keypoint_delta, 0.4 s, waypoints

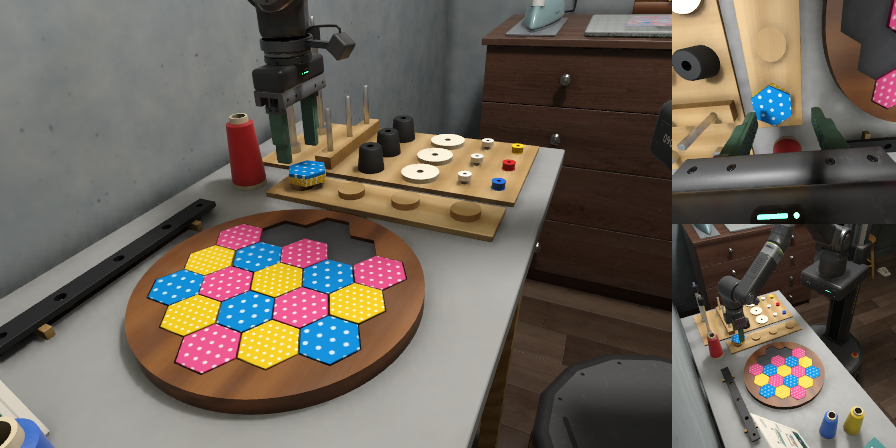R -73 253 663, 0 100 0, -47 0 -88, 64. Camera 334, -4 51 86, 100 7 0

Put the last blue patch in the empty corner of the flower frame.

R508517516499500500500500500
